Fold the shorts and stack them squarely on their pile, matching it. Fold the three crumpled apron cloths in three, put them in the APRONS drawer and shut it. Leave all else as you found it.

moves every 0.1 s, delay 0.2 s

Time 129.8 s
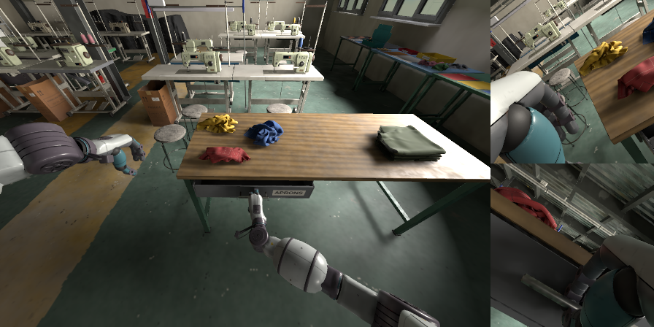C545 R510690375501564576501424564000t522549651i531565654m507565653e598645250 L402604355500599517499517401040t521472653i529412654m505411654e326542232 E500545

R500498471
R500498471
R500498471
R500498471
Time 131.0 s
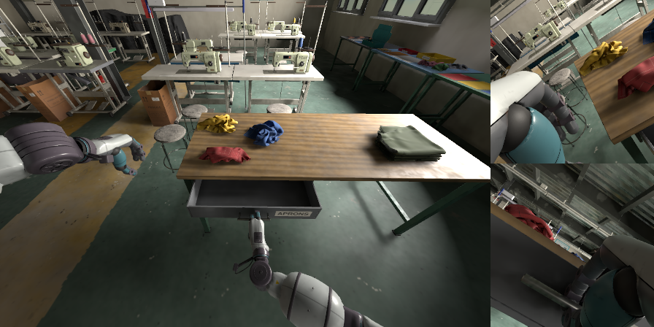C545 R509690342501564576501424564000t522549651i531565654m507564653e606646228 L402604355500599517499517401040t521472653i529412654m505411654e326542232 E500545

R501498474
R501498478
R501498482
R501498487
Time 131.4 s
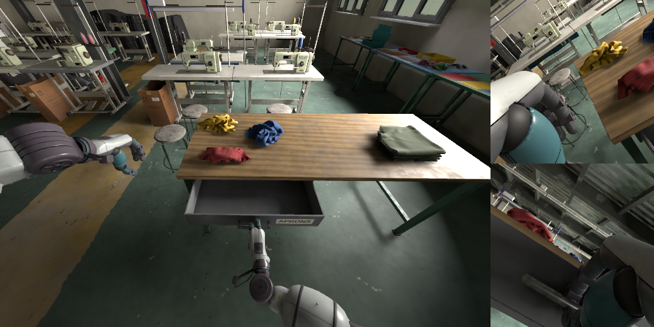C545 R509690334501564576501423564000t522549651i531565654m507564653e607646223 L402604355500599517499517401040t521472653i529412654m505411654e326542232 E500545

R501498492
hold
hold
hold
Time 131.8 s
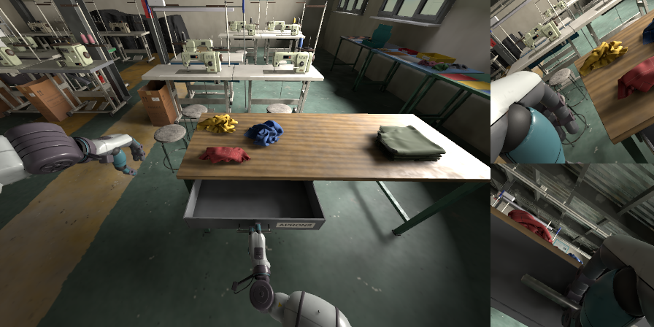C545 R509690330501564577501423564000t522549651i531565654m507564653e608645220 L402604355500599517499517401040t521472653i529412654m505411654e326542232 E500545

R501498496
R501498494
R501498492
R501498491
R501498491
R501498491
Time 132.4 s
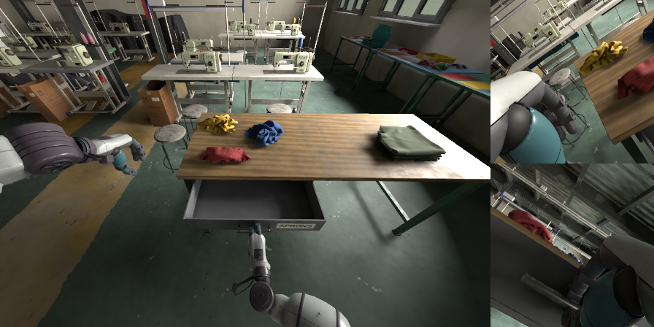C545 R509690328501564577501423564000t522549651i531565654m507564653e608645219 L402604355500599517499517401040t521472653i529412654m505411654e326542232 E500545

R501498491
R501498491
R501498491
R501498490
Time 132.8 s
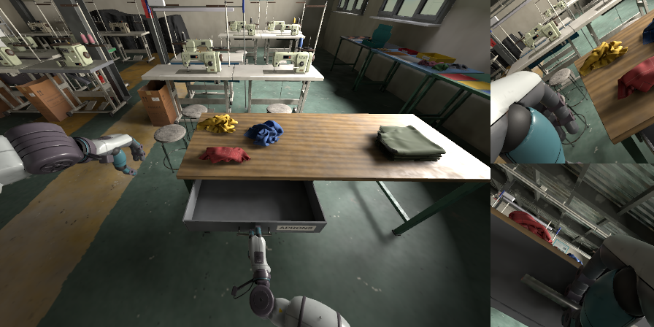C545 R509690326501564577501423564000t522549651i531565654m507564653e608645218 L402604355500599517499517401040t521472653i529412654m505411654e326542232 E500545

R501498490
R501498491
R501498491
R501498491
